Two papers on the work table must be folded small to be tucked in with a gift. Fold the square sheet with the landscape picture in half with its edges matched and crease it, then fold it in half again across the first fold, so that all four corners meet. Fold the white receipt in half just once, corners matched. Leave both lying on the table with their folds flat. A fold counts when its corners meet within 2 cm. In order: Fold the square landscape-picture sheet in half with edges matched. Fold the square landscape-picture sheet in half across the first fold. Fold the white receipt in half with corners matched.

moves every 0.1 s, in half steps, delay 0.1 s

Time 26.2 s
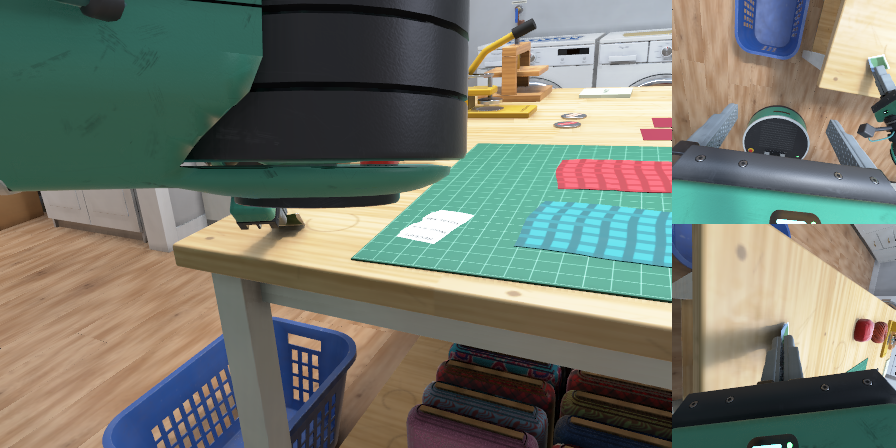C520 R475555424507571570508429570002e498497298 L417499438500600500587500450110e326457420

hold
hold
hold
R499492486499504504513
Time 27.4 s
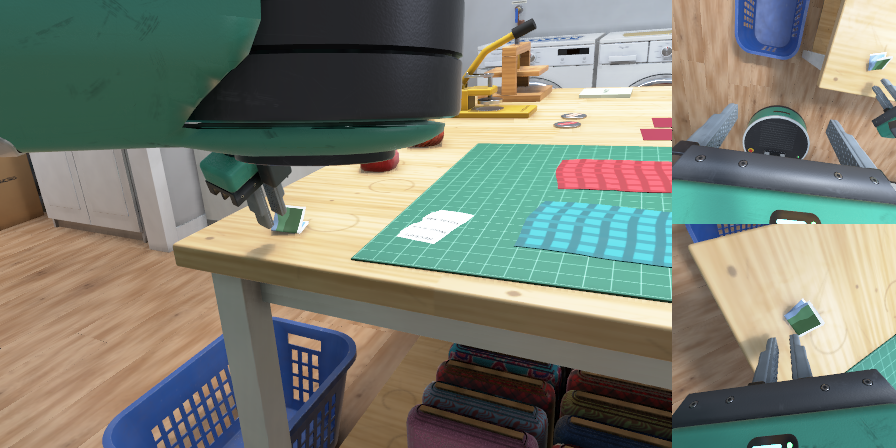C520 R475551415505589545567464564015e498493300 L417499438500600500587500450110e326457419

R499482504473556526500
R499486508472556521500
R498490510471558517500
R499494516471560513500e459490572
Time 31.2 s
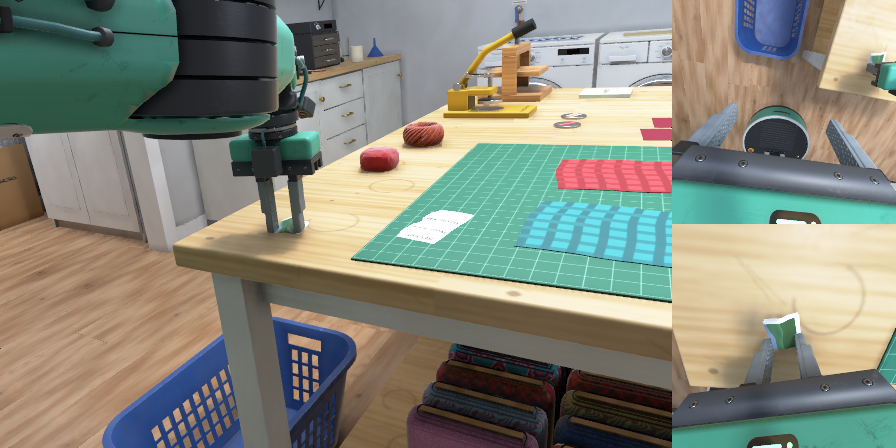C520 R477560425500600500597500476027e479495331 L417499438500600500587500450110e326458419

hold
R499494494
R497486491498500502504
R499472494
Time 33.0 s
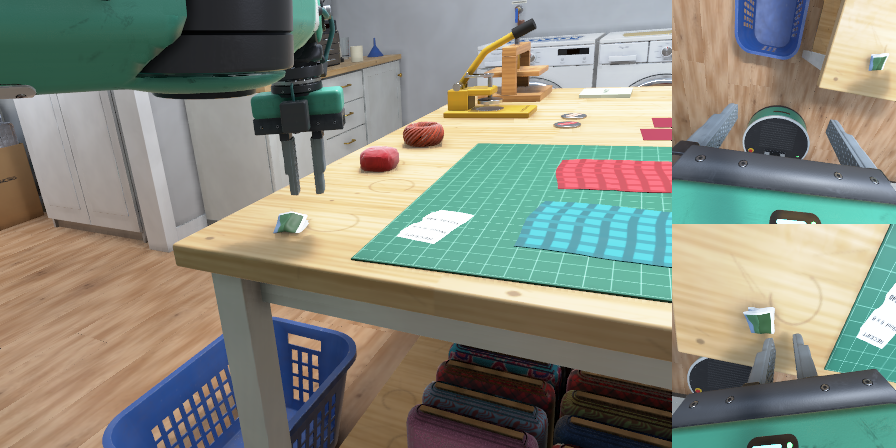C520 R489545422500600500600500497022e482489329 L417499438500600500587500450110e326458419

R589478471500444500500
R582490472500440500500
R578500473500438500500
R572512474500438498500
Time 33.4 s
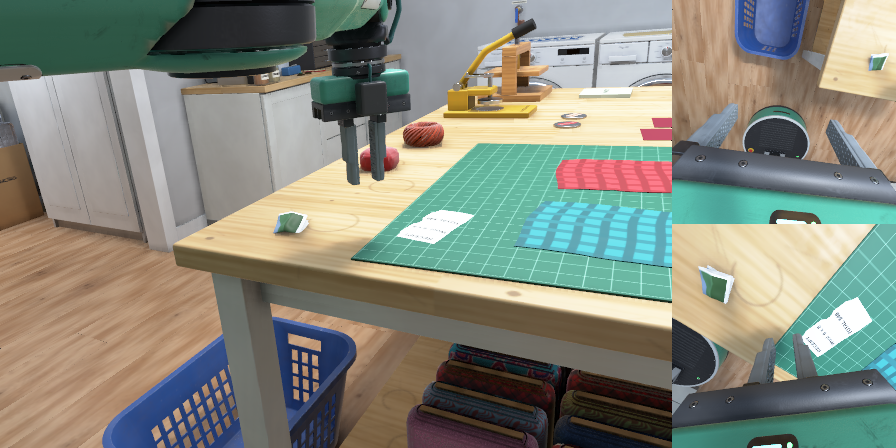C520 R508542416499600500592501539022e485486325 L417499438500600500587500450110e326458419

R561522478500438498500
R544526483500446500500
R528522489500460500500e485506518
R514512492500478498500
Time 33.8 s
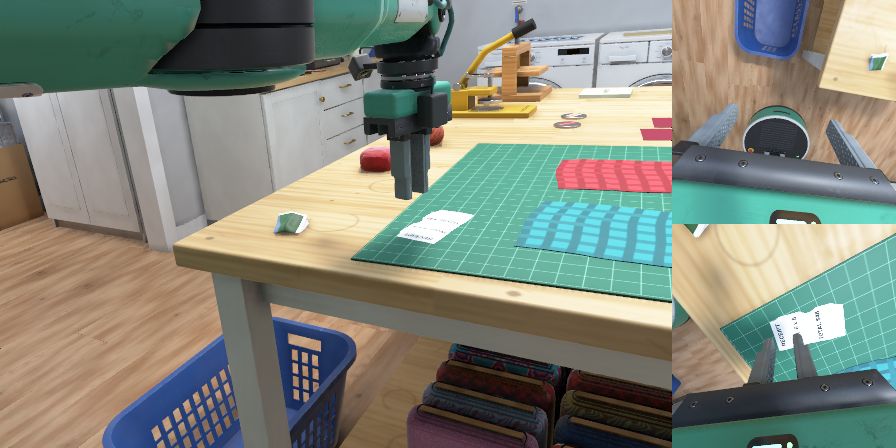C520 R520547412499600500568501574022e485489325 L417499438500600500587500450110e326458419

hold
R496498497
hold
R498500498
R498516498
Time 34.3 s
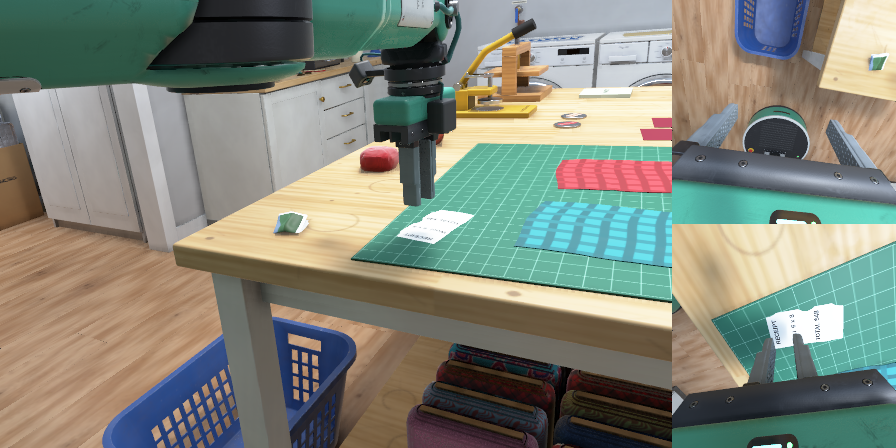C520 R522549412500600500563500578022e485488325 L417499438500600500587500450110e326458419

R499532496
R497534495
R496528497
R496522497
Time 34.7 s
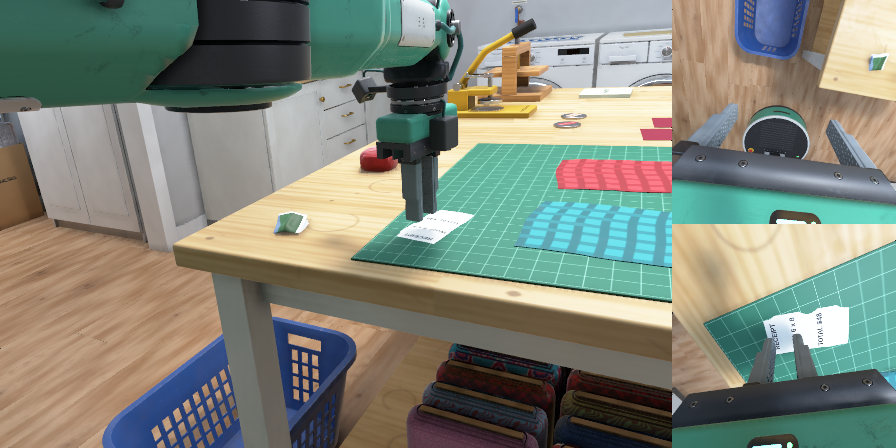C520 R522554411500600500563500577022e484491326 L417499438500600500587500450110e326458419

R496518497
R496514497
R496508497
R496502497
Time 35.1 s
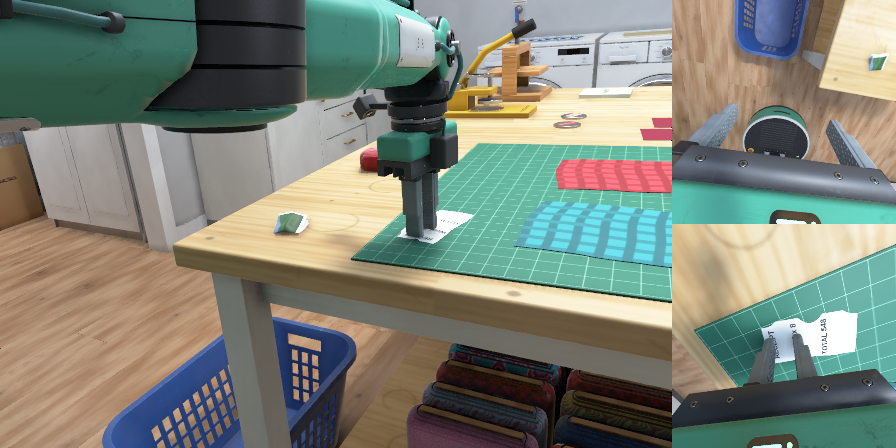C520 R522559411500600500563500577022e483494326 L417499438500600500587500450110e326458419

R496502497500498500500
hold
hold
R494502491
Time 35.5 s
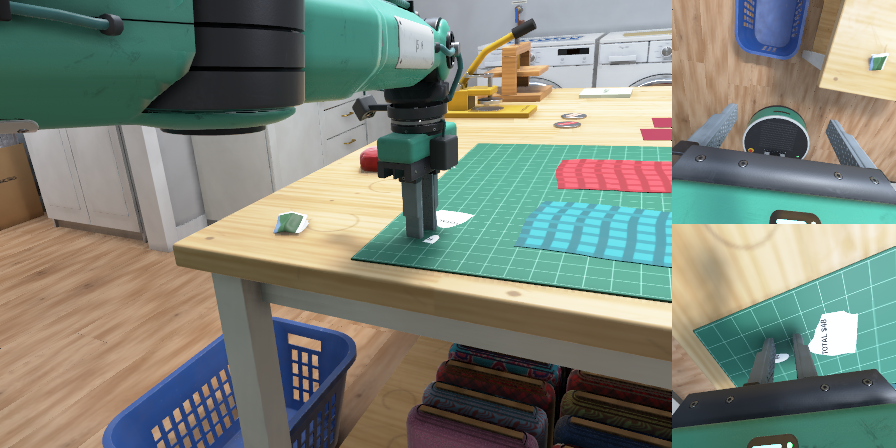C520 R522559411500600500563500578022e483494326 L417499438500600500587500450110e326458419

R491500484
R486500475
R482500466
R480500464
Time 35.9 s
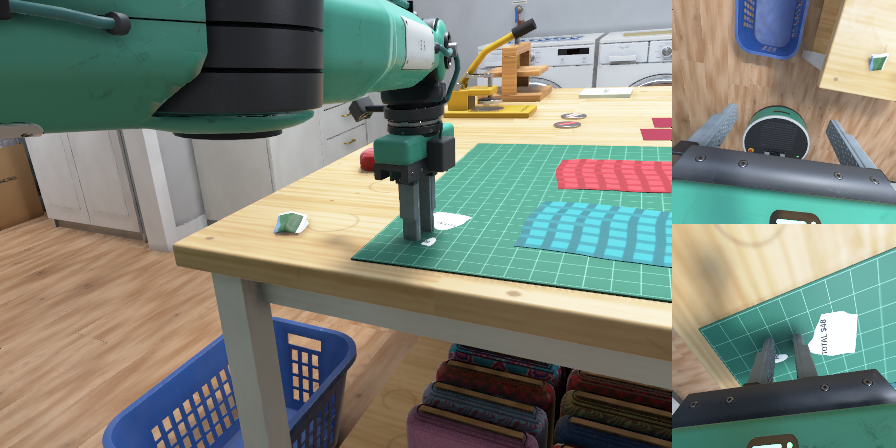C520 R520559409500600500563500578023e487494322 L417499438500600500587500450110e326458419

R480500464
R483500472
R489498482e506496489
R494494489
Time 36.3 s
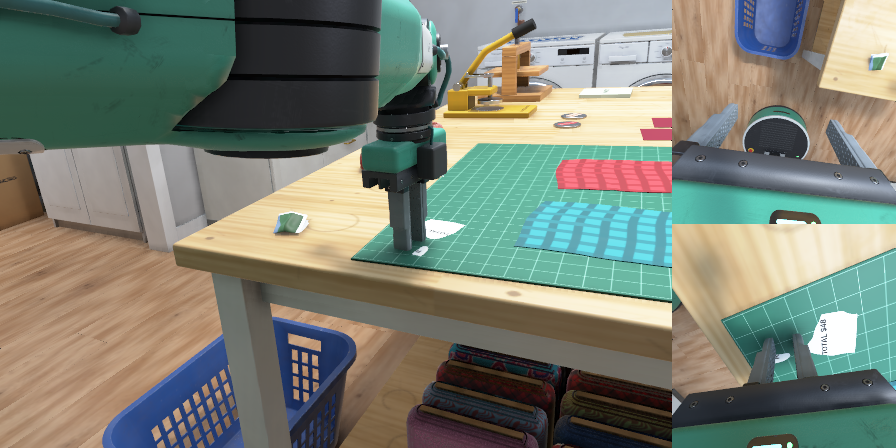C520 R517559403500600500563500578022e493495312 L417499438500600500587500450110e326458419

R497484495
R501470504
R508460512
R518462524
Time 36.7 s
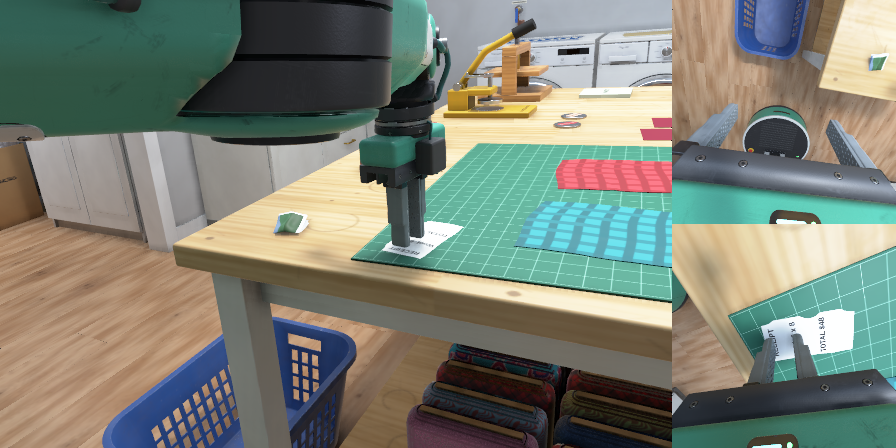C520 R517556402500600500563500578022e493492311 L417499438500600500587500450110e326458419

R523472533
R514484523
hold
hold
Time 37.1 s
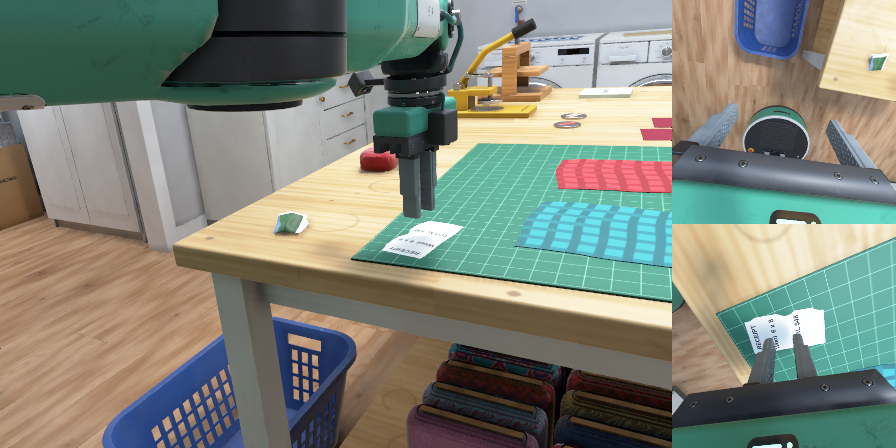C520 R521551408499600500563501578022e489490319 L417499438500600500587500450110e326458419

hold
R498496500500500500540
R498498500500500500540
R496498499500500500540
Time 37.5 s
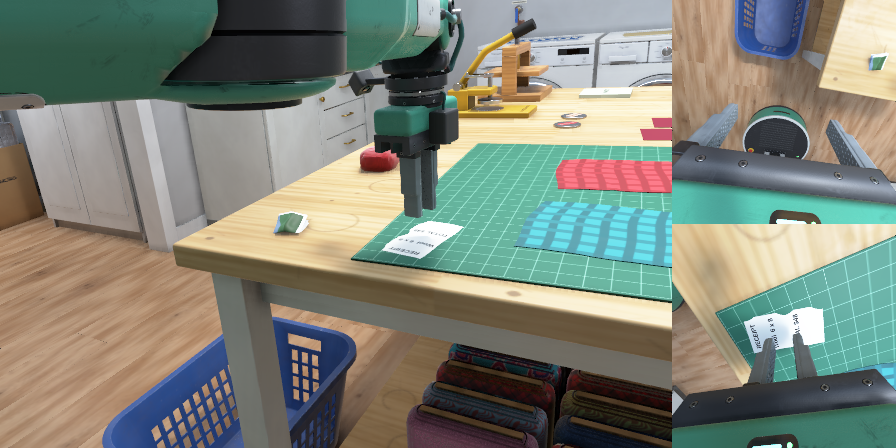C520 R521551407500600500563500578023e489490319 L417499438500600500587500450110e326458419

R496498497500500500540
R496496497500500500534
hold
hold
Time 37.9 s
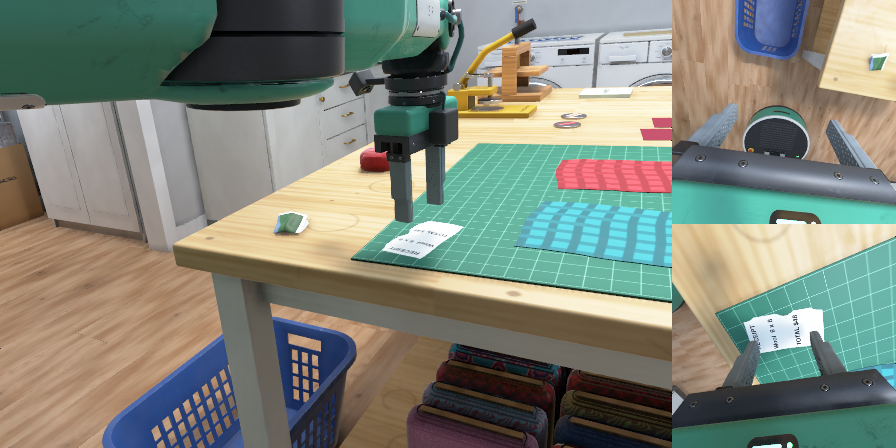C520 R521551407499600500563501578062e489490320 L417499438500600500587500450110e326458419

hold
hold
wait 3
R498500498
R498512500
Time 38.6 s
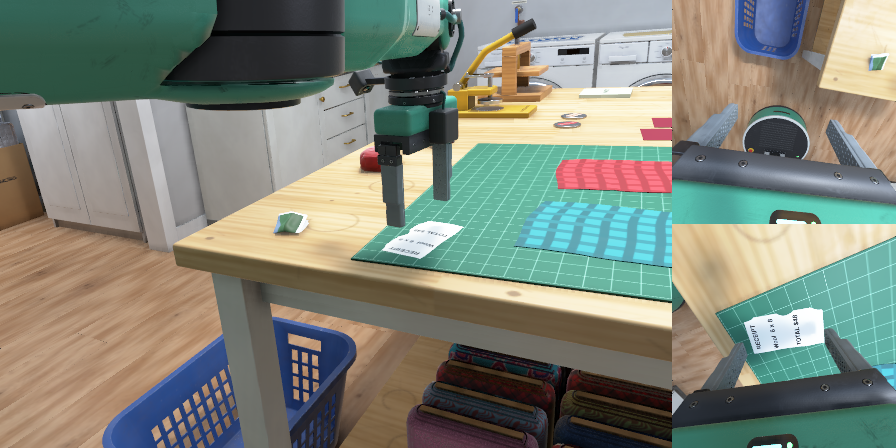C520 R521551407499600500563501578097e489490320 L417499438500600500587500450110e326458419

R498524500
R498528498
R498524498500498498500
R496520497
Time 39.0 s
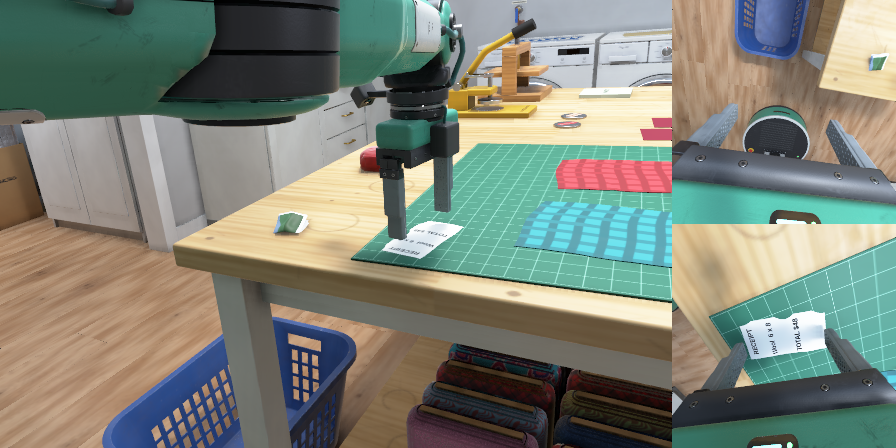C520 R522555408499600500563501578097e488492320 L417499438500600500587500450110e326458419

R496514499
R496510499
R496506499
R496506497
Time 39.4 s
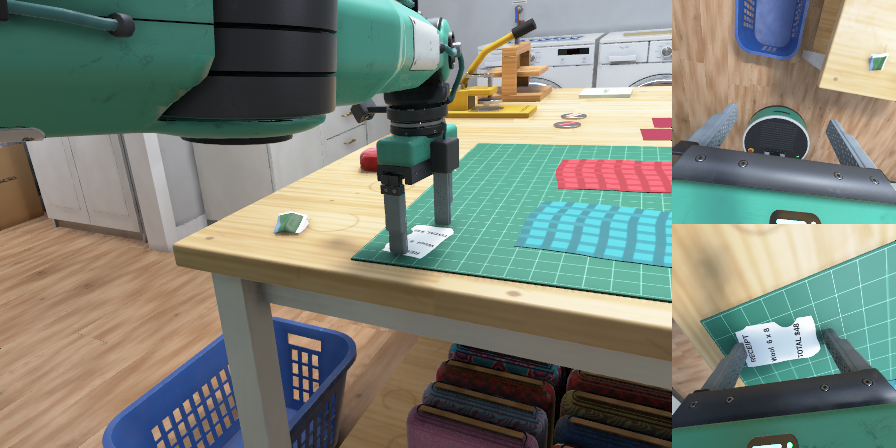C520 R521559408500600500562500578096e487494320 L417499438500600500587500450110e326458419

R496506497500500502500
hold
hold
hold
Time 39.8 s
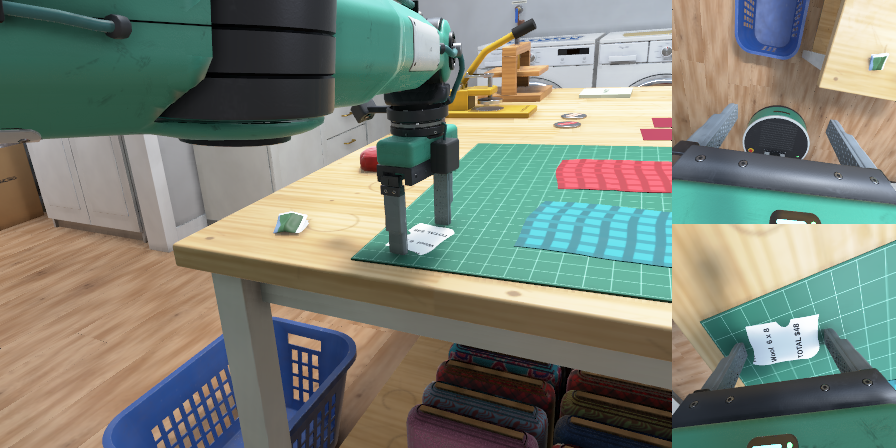C520 R521559408500600501562500578096e488495320 L417499438500600500587500450110e326458419

R496506497498500500490
R496506497498500500490
R496506497500500502490
R496506497500500502494
hold
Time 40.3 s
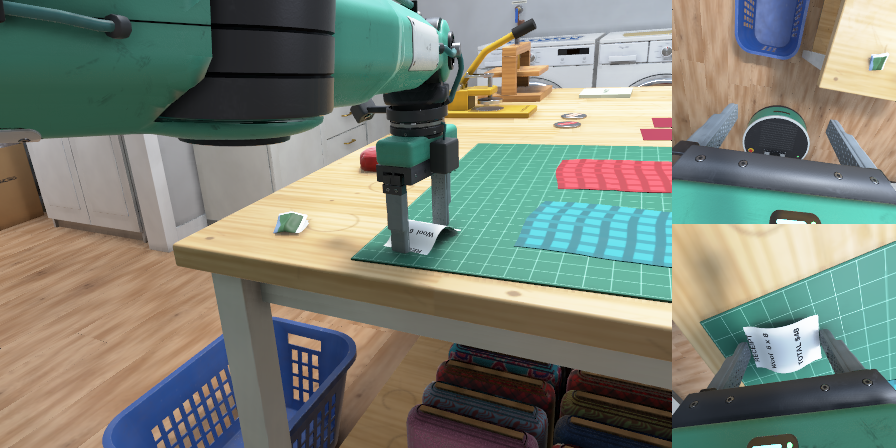C520 R521559408500600501562500578087e487495320 L417499438500600500587500450110e326458419

hold
R497504495
R497498495
R497494495
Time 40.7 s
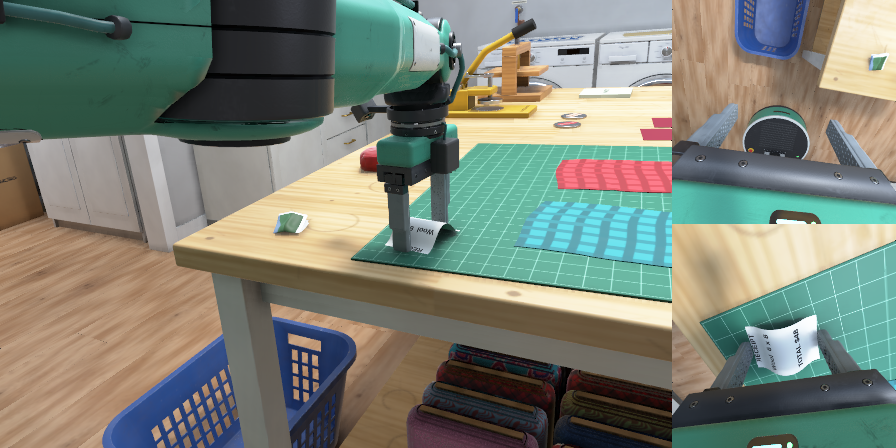C520 R521559408500600501562500578081e488495320 L417499438500600500587500450110e326458419

R496492497
hold
hold
hold
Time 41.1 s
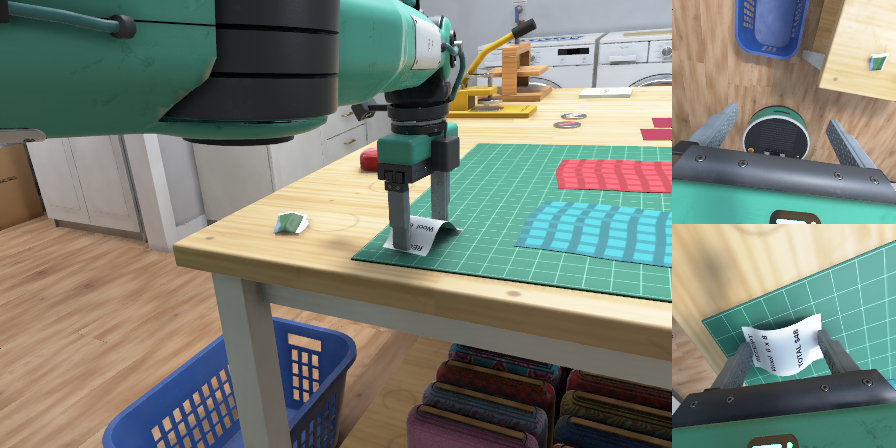C520 R521559408499600500562500578081e488494320 L417499438500600500587500450110e326458419

hold
hold
R496496497
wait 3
R496498499500500500490
R496498499500500500490
R496498497500500498490
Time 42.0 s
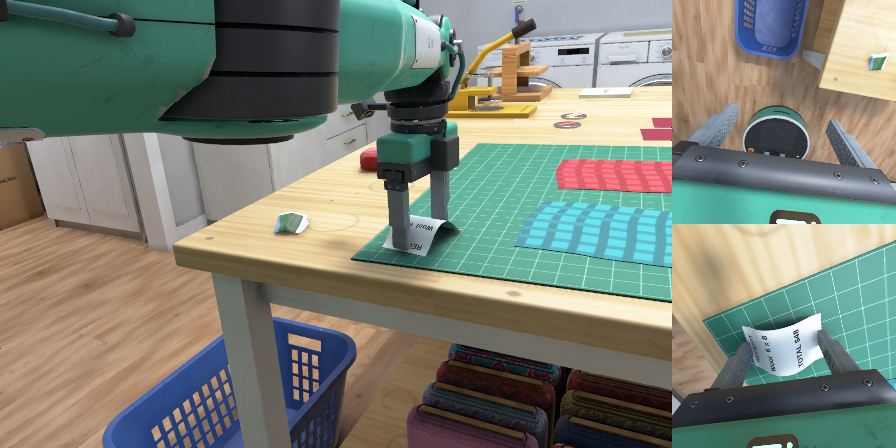C520 R521558408499600500562500578073e488494320 L417499438500600500587500450110e326458419

hold
R496496497500500500500
hold
R496494499
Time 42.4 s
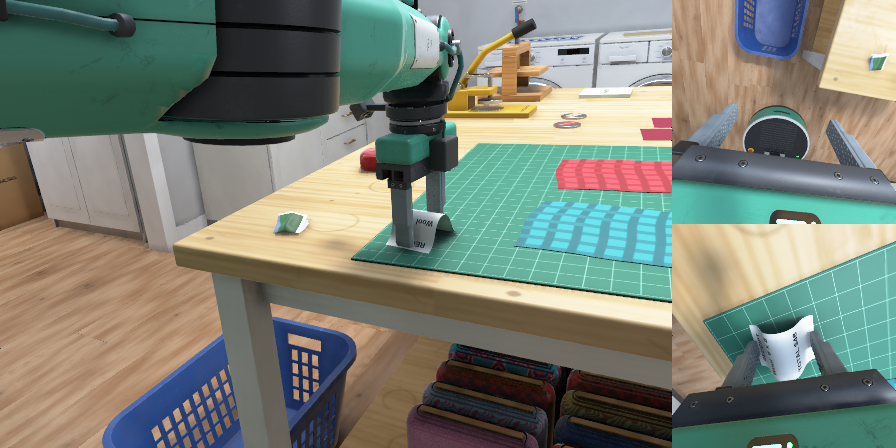C520 R521558407500600500562500578063e488494320 L417499438500600500587500450110e326458419

R496492497
R496490497500500500503
hold
hold
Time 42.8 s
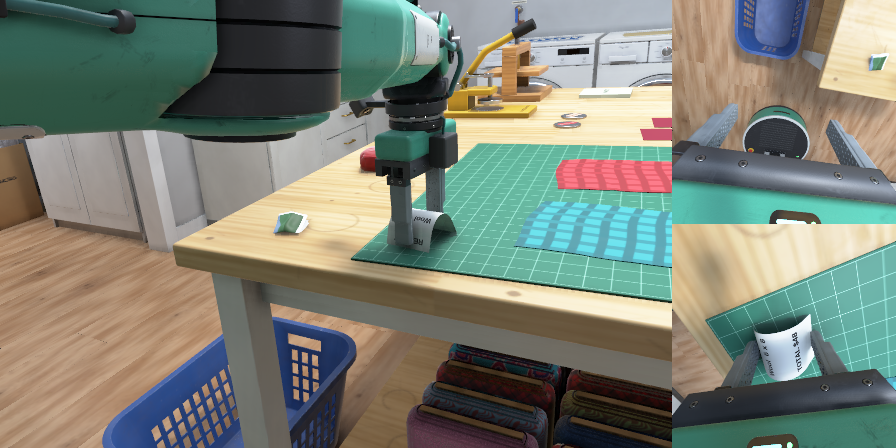C520 R521557407500600500562500578066e488494320 L417499438500600500587500450110e326458419

R498498498500500500497
hold
hold
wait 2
R496496499500500500490
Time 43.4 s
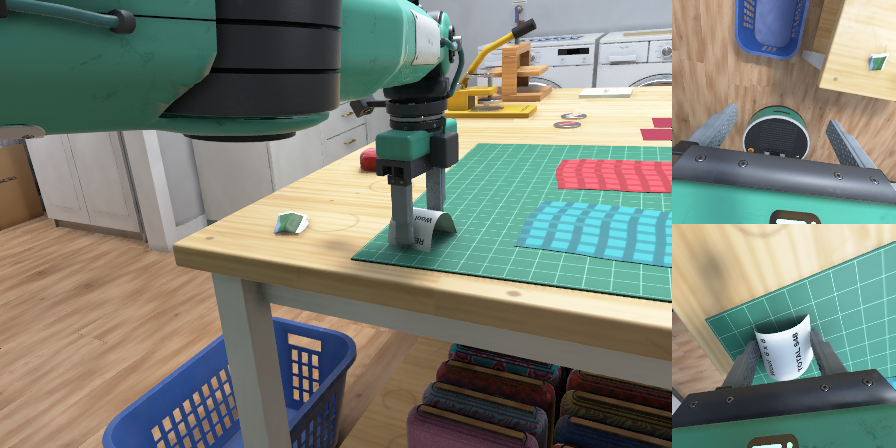C520 R521557407499600500562500578063e488494320 L417499438500600500587500450110e326458419

R496496497500500500490
R498494498500500498490
R498496498500500498490
R496496499500500500490
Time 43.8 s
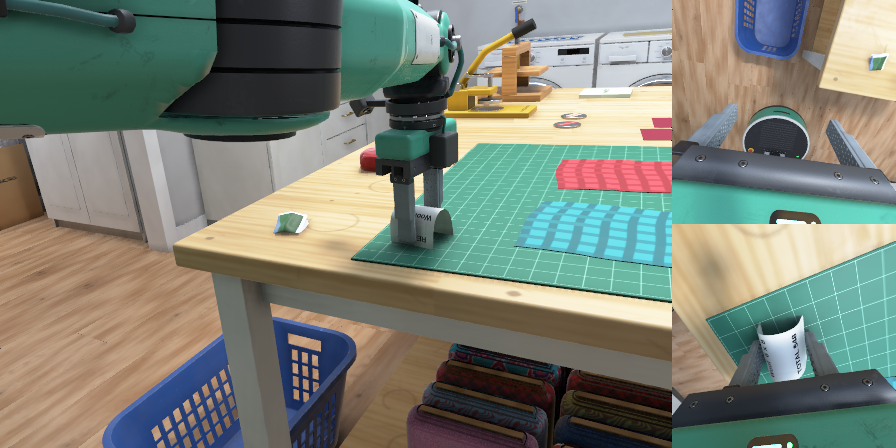C520 R521557407500600500562500578043e488494320 L417499438500600500587500450110e326458419

R496498497500500500490
R496496497500500500490
R498498498500500500490e492494509
R498496500500500500490
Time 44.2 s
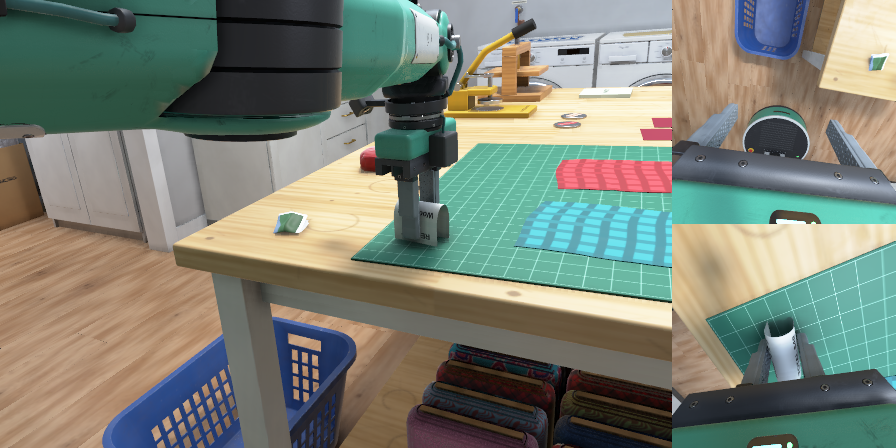C520 R521557407500600500562500578024e488494320 L417499438500600500587500450110e326458419

R498496500500500500490
R496498497500500500493
R496498497500500500493
hold
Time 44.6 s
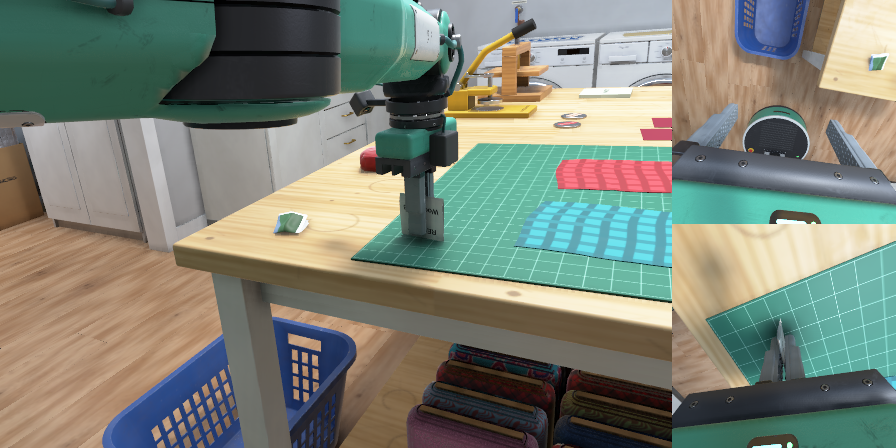C520 R521557407500600500562500578004e488493320 L417499438500600500587500450110e326458419

R496498499500500500495
hold
hold
R498496498
